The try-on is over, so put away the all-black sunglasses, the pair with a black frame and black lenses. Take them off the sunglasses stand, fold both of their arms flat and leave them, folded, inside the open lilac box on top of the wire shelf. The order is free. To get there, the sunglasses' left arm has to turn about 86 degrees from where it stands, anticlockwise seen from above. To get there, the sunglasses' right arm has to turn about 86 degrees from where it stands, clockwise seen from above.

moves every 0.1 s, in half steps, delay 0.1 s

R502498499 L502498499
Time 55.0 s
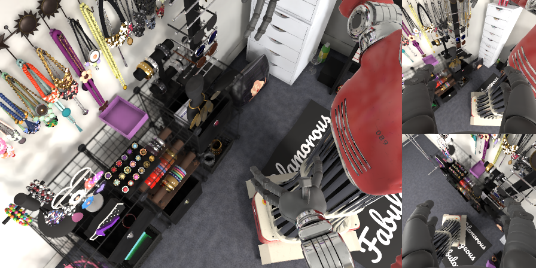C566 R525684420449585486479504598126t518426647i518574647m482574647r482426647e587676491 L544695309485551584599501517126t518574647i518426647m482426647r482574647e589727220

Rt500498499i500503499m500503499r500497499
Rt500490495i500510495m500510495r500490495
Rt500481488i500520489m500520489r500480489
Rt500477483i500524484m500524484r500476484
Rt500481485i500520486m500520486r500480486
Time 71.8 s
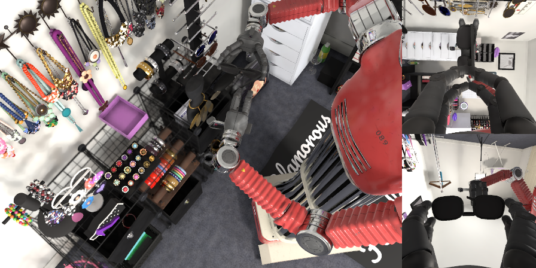C566 R525738413471500404596500471126t518423644i518575646m482575646r482423645e623726477 L525737391528500596500400500000t518504645i518494645m482495645r482505645e573750285

R513498478 L488498543
R511498477 L492498543t501478487i500533479r500468479
R509496478 L496498542
R507498483 L500496534
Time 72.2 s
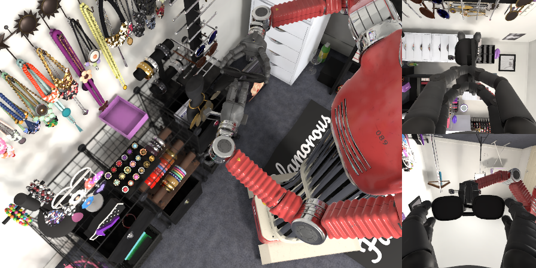C566 R527738409472500404596501472126t518423644i518575646m482575646r482423645e625726477 L523738400528500596500400500000t518503645i518494645m482495645r482505645e570748291

R503498486 L503496525
Re493496505 L503496514
L503496508
hold
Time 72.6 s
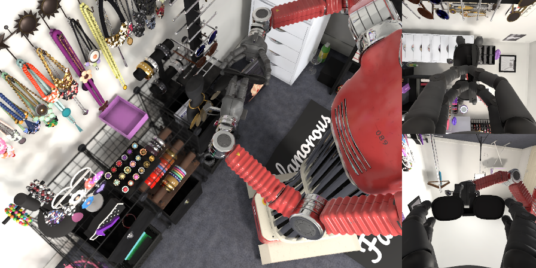C566 R527738408472500404596501472126t518423644i518575646m482575646r482423645e624726477 L523738402527500596500400500000t518503645i518494645m482495645r482505645e570747293

hold
L501496497t500484491i500528483m500526484r500474484
L495496487t500507500i500502497m500500498r500500498
L486498484t500533503i500469502m500468503r500531503
L478502487t500539502i500463502m500456501r500543501
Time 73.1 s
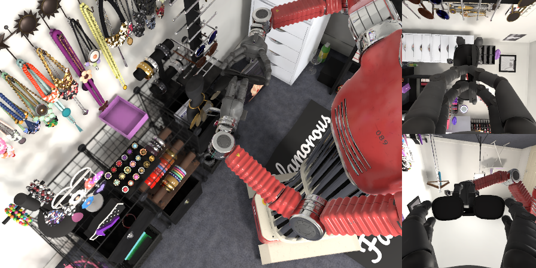C566 R528738407472500404596501472126t518423644i518575646m482575646r482423645e624726477 L522738400527500596500400500000t518508645i518494645m482494645r482506645e569747292

L480504497i500460501m500461501r500539501
Rt500530507i500459507m500459507 L484504504t500519499i500477499m500478499
Lr500509499
hold
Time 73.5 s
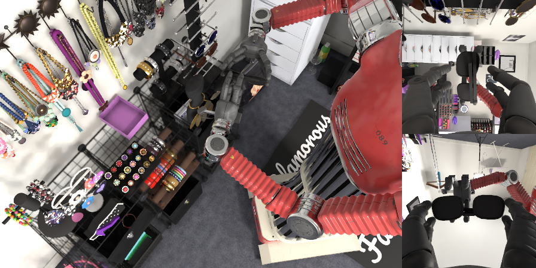C566 R528738407473500404596501473126t518423645i518575646m482575646r482423645e624726477 L518739400528500596500400500079t518547647i518453647m482452647r482548647e567745294

hold
hold
L502500512t500496500i500504500m500503500r500496500
L504500524498502501500t500494500i500505500m500505500r500495500
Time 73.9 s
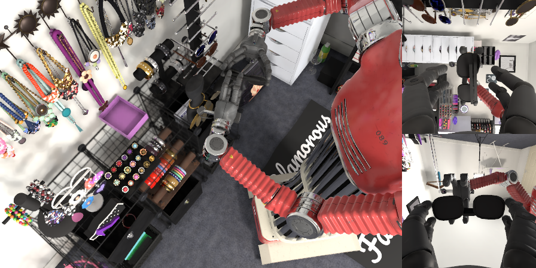C566 R528738407473500404596501473126t518424645i518575646m482575646r482423645e624726477 L518739400527500596500400500080t518548647i518452646m482452647r482548646e567745294

L506498528i500505500r500495500
L506498523i500505500m500505500r500495500
L507498519t500498500i500505500m500505500r500495500
L505498515t500496500i500505500m500505500r500495500
